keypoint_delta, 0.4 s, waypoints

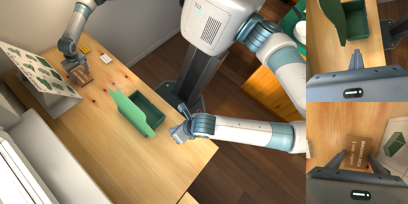R -368 970 669, 0 100 0, -69 0 -73, 89. L 155 782 266, -24 94 24, 71 0 71, 0. Base. Camera 983, 8 88 46, 100 -9 0

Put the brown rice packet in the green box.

R504478499496500496504500504 L500500500 B500500500
